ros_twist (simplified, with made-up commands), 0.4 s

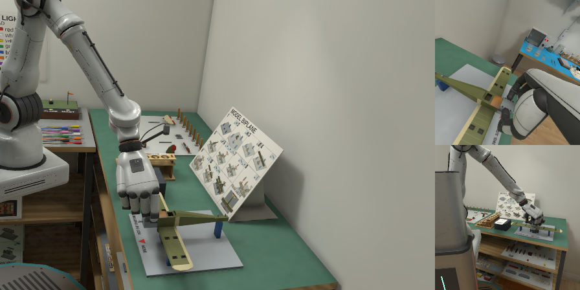R 184 -512 96, 20 -7 -98, -50 -86 -4, 15, tips 25 40 155, 25 89 157, 9 64 89, -14 61 80, -31 60 72. Base. Camera -599 -1291 793, 74 56 -38, 64 -75 16

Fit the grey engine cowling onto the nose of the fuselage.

twist: {linear: {x: 0.000, y: 0.003, z: -0.004}, angular: {x: -0.02, y: -0.02, z: 0.00}}
gripper: {position: 0.000}
thumb: {thumb_x: 0.000, thumb_y: 0.000, thumb_z: 0.000}
index: {index_x: 0.000, index_y: 0.000, index_z: 0.000}
middle: {middle_x: 0.000, middle_y: 0.000, middle_z: 0.000}
ring: {ring_x: 0.000, ring_y: 0.000, ring_z: 0.000}
little: {little_x: 0.000, little_y: 0.000, little_z: 0.000}
cmd_vel: {linear: {x: 0.000, y: 0.000}, angular: {z: 0.000}}
